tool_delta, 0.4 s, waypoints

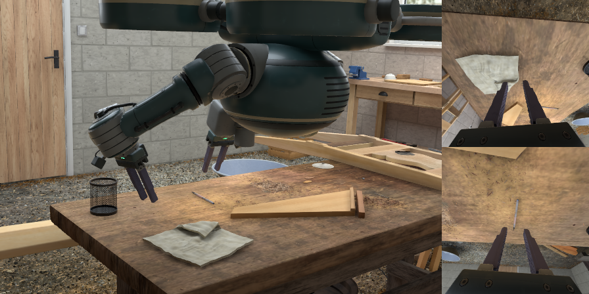R -15 415 1662, -23 91 35, -84 0 -54, 36. L -171 410 1320, 35 91 23, -71 9 70, 32. Camera 1253, 1 20 98, 100 -4 0

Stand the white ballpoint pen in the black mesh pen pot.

R515500533500500500500 L512503528
